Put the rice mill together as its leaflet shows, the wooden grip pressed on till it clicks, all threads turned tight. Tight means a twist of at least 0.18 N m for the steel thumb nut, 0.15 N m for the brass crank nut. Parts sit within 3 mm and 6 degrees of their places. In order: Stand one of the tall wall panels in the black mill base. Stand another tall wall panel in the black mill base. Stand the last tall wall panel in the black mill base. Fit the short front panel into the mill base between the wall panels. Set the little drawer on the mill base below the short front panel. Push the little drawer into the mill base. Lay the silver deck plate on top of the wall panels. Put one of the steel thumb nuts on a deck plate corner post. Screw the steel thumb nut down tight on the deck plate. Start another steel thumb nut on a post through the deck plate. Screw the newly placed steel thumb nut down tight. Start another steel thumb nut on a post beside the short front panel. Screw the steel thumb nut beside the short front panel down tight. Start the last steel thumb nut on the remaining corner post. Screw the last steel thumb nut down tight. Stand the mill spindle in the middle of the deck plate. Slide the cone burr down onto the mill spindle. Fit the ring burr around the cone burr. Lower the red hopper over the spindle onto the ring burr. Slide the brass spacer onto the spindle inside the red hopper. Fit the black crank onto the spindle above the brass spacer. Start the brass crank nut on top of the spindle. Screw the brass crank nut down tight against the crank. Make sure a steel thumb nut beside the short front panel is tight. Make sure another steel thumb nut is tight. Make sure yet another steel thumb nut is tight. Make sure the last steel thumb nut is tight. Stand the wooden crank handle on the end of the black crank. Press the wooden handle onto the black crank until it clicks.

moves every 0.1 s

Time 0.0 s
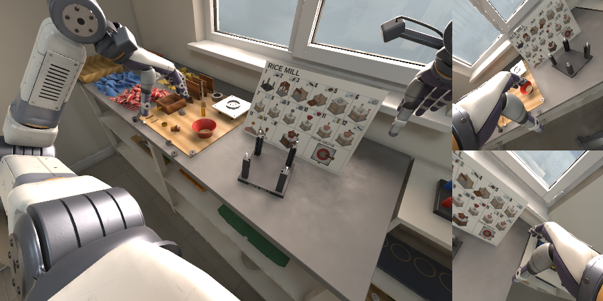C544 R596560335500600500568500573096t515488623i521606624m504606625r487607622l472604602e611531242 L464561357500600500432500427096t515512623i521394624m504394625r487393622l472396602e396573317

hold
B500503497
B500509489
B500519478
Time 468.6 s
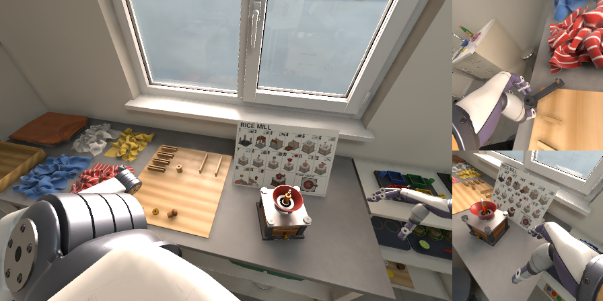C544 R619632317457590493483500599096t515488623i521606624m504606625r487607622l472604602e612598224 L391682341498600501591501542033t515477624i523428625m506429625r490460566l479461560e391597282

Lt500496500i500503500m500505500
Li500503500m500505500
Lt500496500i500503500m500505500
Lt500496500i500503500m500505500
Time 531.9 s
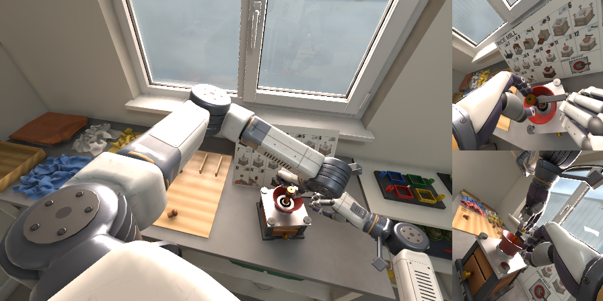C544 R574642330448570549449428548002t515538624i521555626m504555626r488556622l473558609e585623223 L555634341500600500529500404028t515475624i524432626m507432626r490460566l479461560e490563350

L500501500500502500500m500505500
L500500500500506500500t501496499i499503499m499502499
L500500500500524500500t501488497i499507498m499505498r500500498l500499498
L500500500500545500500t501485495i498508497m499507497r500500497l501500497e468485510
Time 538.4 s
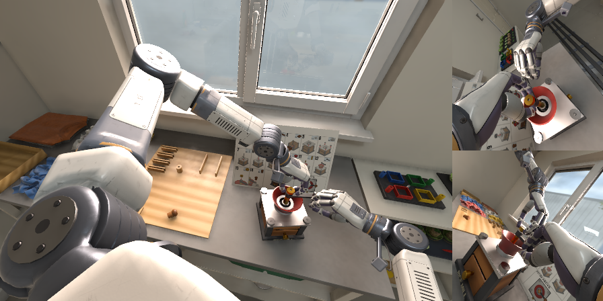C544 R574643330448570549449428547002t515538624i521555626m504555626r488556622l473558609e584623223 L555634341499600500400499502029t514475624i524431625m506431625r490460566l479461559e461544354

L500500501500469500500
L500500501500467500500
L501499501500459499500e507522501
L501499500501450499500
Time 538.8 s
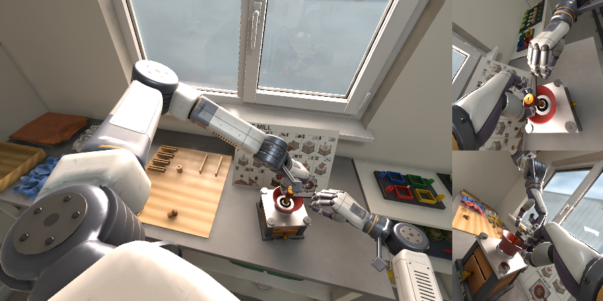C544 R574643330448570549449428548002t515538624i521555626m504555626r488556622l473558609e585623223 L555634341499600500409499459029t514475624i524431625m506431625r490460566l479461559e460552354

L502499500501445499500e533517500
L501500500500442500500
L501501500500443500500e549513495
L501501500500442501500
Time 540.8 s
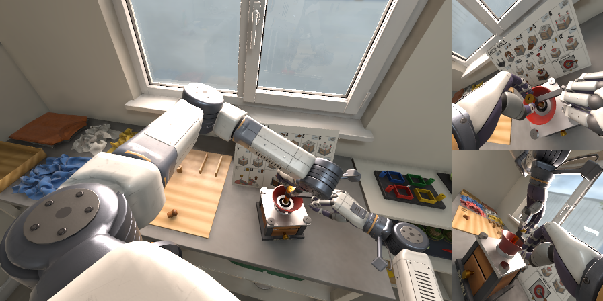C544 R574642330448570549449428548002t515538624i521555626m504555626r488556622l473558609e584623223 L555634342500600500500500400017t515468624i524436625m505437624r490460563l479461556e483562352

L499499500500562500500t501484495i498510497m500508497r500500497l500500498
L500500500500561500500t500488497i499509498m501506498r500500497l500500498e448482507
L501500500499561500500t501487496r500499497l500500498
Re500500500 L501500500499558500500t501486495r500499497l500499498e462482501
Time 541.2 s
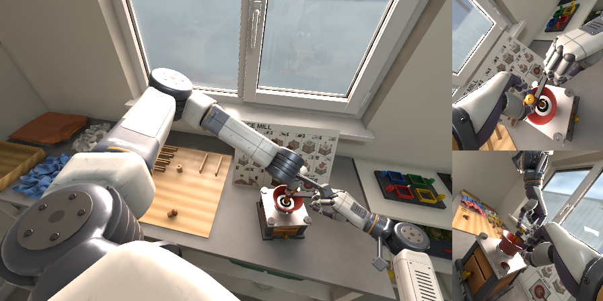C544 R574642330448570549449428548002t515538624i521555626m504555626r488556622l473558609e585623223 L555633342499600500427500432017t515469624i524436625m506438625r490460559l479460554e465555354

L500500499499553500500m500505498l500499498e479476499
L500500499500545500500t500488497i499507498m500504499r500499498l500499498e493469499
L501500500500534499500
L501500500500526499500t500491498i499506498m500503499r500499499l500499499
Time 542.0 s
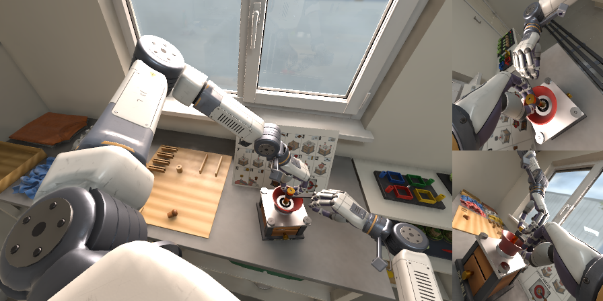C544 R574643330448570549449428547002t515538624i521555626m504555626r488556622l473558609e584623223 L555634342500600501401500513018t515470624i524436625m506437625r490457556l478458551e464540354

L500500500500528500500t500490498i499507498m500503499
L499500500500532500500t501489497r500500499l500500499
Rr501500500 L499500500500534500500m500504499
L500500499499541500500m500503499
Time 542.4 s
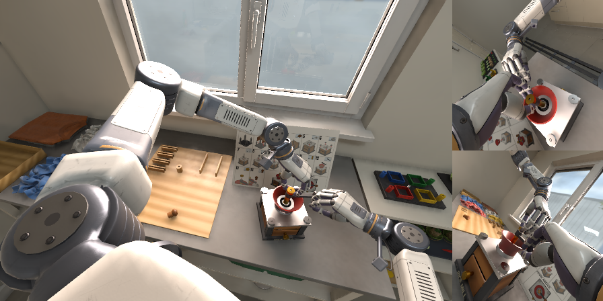C544 R574642330448570549449428548002t515538624i521555626m504555626r487556622l473558609e585623223 L555634342499600501413499550017t515469624i524436625m506438625r490457556l478458551e461553354

L501500499499550500500t500491498
L501500499499558500500t500492498i500506498e545518497
L501500500500562500500
L501500500500563500500t500490497e559505490
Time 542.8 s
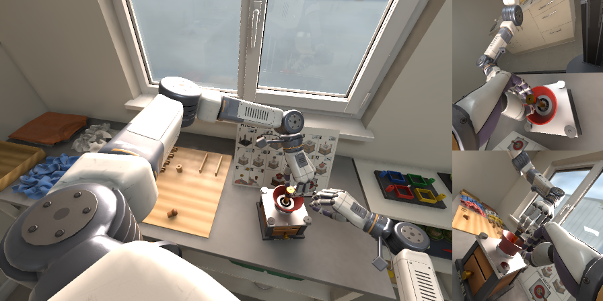C544 R574642330448570549449428548002t515538624i521555626m504555626r488556622l473558609e585623223 L555633342500600500466500594018t515470624i524436625m507438625r490457556l478458551e475560353

L501500499500563500500t501489497
L500499499501563500500i499506499e557499484
L499500500501563500500t501489497i498507498
L499499501501563501500e543494482
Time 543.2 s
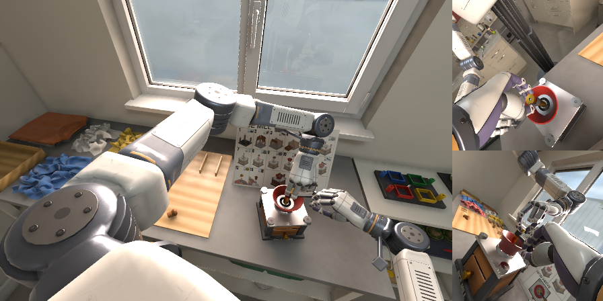C544 R574642330448570549449428548002t515538624i521555626m504555626r488556621l473558609e585623223 L556634341501600499546500589017t515469624i524436625m507438625r490457556l478458551e495562348

L499500501501562501500
L500499501501547501500e524491489
Re500499500 L500499501502525500500
L500499501502507500500t500490497
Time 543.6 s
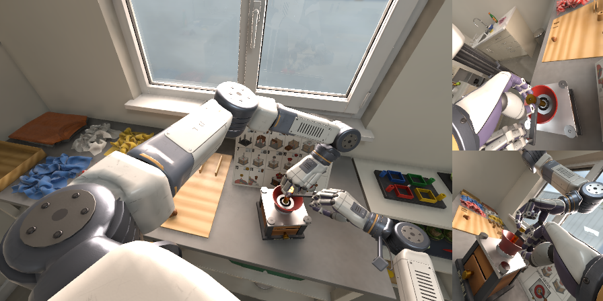C544 R574642330448570549449428548002t515538624i521555626m504555626r488556621l473558609e585623223 L555633342500600499589501546017t515469624i524436625m507438625r490457556l478458551e505559344

L500499501501501500500t500493499i500506499m500502500
hold
hold
Rr499500500 L500500500t500494499i499504499m500501500r500500501l500500501
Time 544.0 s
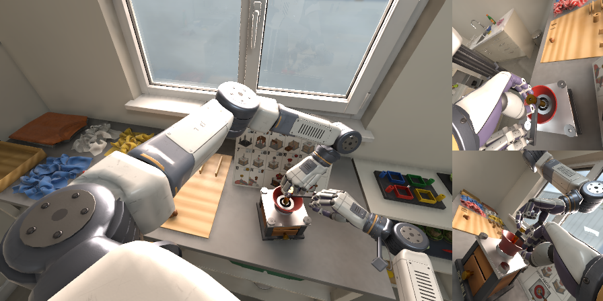C544 R574642330448570549449428548002t515538624i521555626m504555626r488556621l473558609e585623223 L556634342500600500589500545018t515470625i524436626m507438625r490457556l478458551e505559343

Lt500497499i499502499
L499500500500499500500t500499500i500501500m500500499r500500499l500500499
L499500500500498500500t500502500i500498500m500498500r500500499l500500499
L500500500500497500500t500504500i500496500m500496500
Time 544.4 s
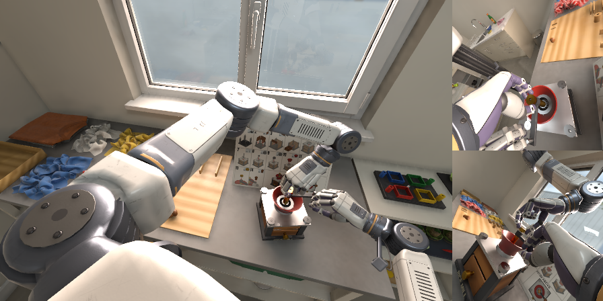C544 R574642330448570549449428547002t515538624i521555626m504555626r487556621l473558609e585623223 L555634342500600500589500546019t515471625i524435626m507438625r490458556l478458551e505559343

L500500500500488500500t500506499i500494499m500493500r500501502l500500501
L500501500500467500500i500496500r500503503l501503503
L500501501500449500500t500502500r500501506l501501504
L499501502500440500500r500501504l501502506e464506516
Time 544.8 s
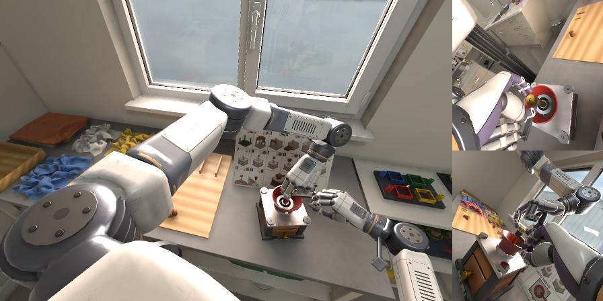C544 R574642331448570549449428547002t515538624i521555626m504555626r487556621l473558609e584623223 L555634342500600500566500575031t515477624i524430626m507430625r490460559l478460553e500562346

L499500502500438500500r500500503
L499499500500437500500r500500502l500501504e448498518
L499499499500437499500i500501500r500500502
L499499499500437499500r500500502e441493513
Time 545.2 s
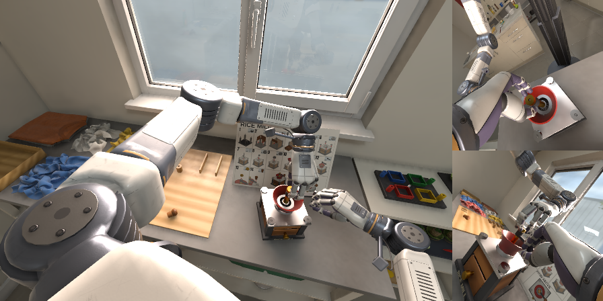C544 R574642330448570549449428548002t515538624i521555626m504555626r487556621l473558609e585623223 L556633342499600500501500600031t515476625i524430626m507430625r490460563l478461558e482561352

L499499500500438499500r500500502
L499499500500439499500r500500502
Re500499500 L499500500500444499500e459481502
L500500499500454499500
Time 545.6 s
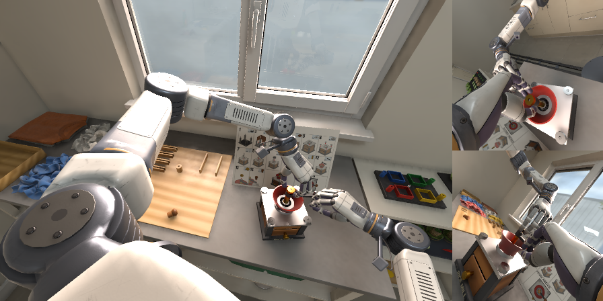C544 R574642330448570549449428548002t515538624i521555626m504555626r487556621l473558609e585623223 L555634342499600500423499564031t515476625i524431626m507430625r490460565l478461559e463557354

L501499499500464499500e488474500
Re500499500 L501500498500470499500e499469499
L500500500500472500500
L499501500500473500500e509470497
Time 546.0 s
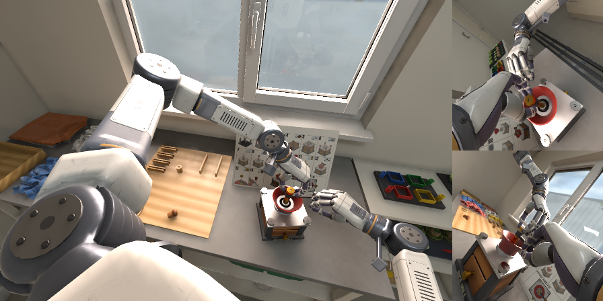C544 R574643330448570549449428547002t515538624i521555626m504555626r487556621l473558609e585623223 L555634342500600500403500525031t515476625i524431626m507430625r490460566l478461559e461546354

L500499499500475500500e504483498
L499500498500476500500
L500500500500477500500
L500499501500476500500
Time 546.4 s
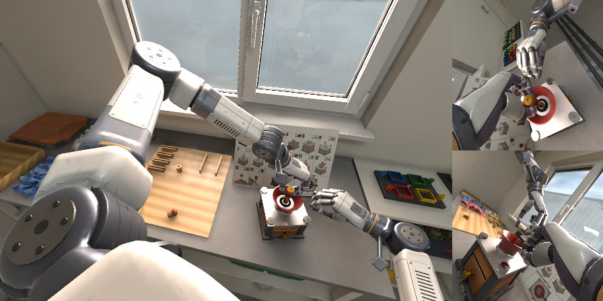C544 R574642330448570549449428548002t515538624i521555626m504555626r487556621l473558609e585623223 L555634341499600500400499494031t515476625i524431626m507430625r490460566l478461559e461543354

L500500501500469500500
L501500500500458500500
L501500501501449499500e517523502
L502499500501443499500
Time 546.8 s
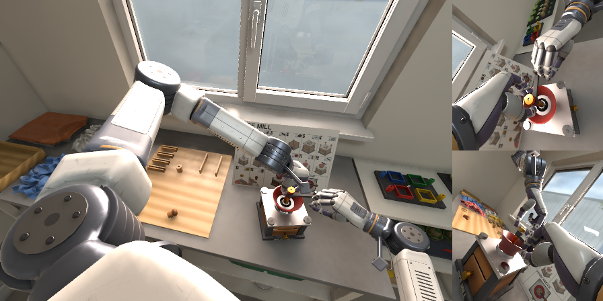C544 R574642330448570549449428548002t515538624i521555626m504555626r487556621l473558609e585623223 L555634341499600499416499446031t515476625i524431626m507430625r490460566l478461559e462553354

L502499500501440500500e545515498
L501500499500438500500
L501500500500438501500e555514491
L500501499500438501500
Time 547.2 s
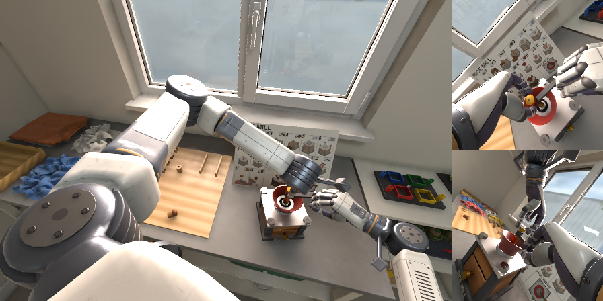C544 R574643330448570549449428548002t515538624i521555626m504555626r487556621l473558609e585623223 L555634342501600500480500402031t515476625i524431626m507430625r490460566l478461559e479560353

L500501499500446501500
L500501498500466501500
hold
hold
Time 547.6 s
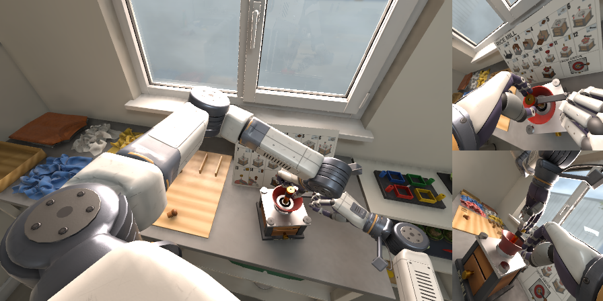C544 R574642330448570549449428548002t515538624i521555626m504555626r487556621l473558609e584623223 L555634341501600500529500404031t515476625i524431626m507430625r490460566l478461559e489564350

L499500500
hold
hold
hold
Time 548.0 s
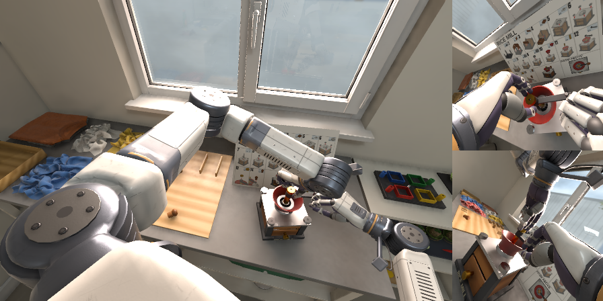C544 R574642330448570549449428548002t515538624i521555626m504555626r487556621l473558609e585623223 L555634341500600500529500404031t515476625i524431626m507430625r490460566l478461559e490564350

L500501500
hold
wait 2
Lt500495500i500505500m500503500
L501500500500501500500t500494500i500506500m500505500
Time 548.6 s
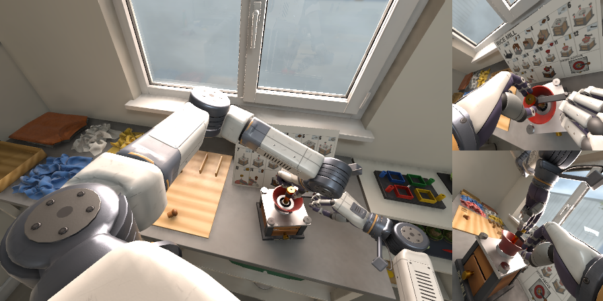C544 R574642330448570549449428548002t515538624i521555626m504555626r487556621l473558609e585623223 L555634341500600500529500404029t515475625i524432626m507431625r490460566l478461559e490564350

L500500500500502500500t500494500
L500500500500506500500t500499500m499500500e497493502
L500500501500524500500t501489497i499507498m499504498r500500499l501500499
L500500501500545500500t502484495i498509497m500506497r500500497l501499497
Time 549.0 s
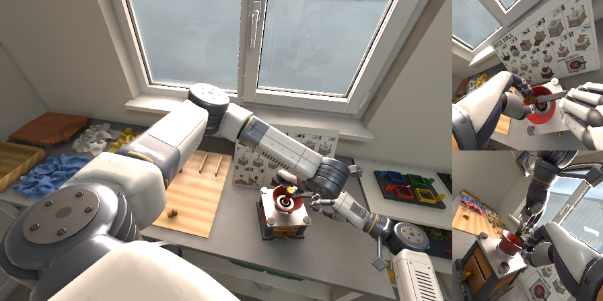C544 R574642330448570549449428548002t515538624i521555626m504555626r487556621l473558609e585623223 L555634341500600500518500402020t515470624i524437626m506434625r490460565l479461559e488562350

L499500501500559500500t501490497i499505498m500504499e454481512
L498500500500562500500t500490497i499505498m500505499r500500497l501500497
L498499500500563500500t500489496i499507498m500506498r500500497l500500498
L499500500500562500500t500486495i498508497m500507497l500500498e451485504
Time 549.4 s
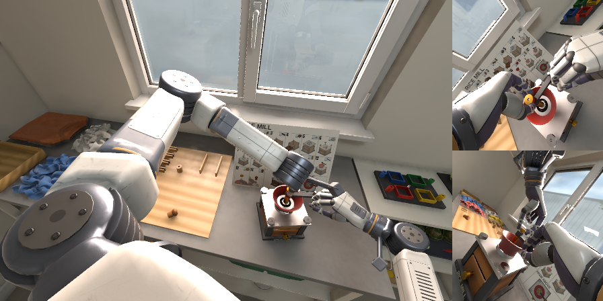C544 R574642330448570549449428547002t515538624i521555626m504555626r487556621l473558609e585623223 L555634342499600500452500412017t516468624i524437625m506435625r490460562l479460556e470556354

L500500500500558499500t500484495i498509498m500508497r500500497l500500498
Rr501500500 L500500500499554500500t501481494i498510497m500509497l500499498e478477499
L500499500499546499500t501478492i499512496m500510496r500499497l500499498
L501499501499534499500t501479492i499511496l500499498
